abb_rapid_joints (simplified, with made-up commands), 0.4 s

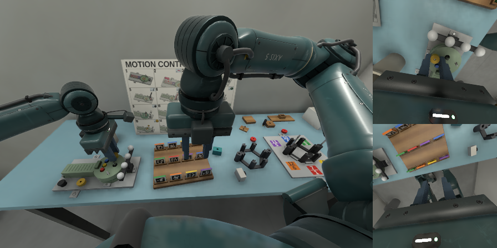R joints 107 38 -76 131 -64 99 -66, 274 -107 177, 0 0 -100, -28 -96 0, 33. L joints 89 35 -85 106 91 -94 -31, 434 118 66, 0 0 -100, -98 19 0, 22. Torso joints 258. Base. Head -19 40. Camera 110 -27 415, 72 -25 -64, -32 -95 0
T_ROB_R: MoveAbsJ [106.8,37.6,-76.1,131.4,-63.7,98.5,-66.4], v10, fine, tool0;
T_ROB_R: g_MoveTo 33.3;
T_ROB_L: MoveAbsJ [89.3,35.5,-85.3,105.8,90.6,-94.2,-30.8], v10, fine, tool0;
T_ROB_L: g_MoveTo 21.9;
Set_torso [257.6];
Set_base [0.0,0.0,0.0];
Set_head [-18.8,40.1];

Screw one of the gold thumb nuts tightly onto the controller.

T_ROB_L: MoveAbsJ [89.3,35.3,-85.3,105.8,90.6,-94.2,-31.2], v10, fine, tool0;
T_ROB_L: g_MoveTo 36.9;
Set_base [0.0,0.1,0.0];
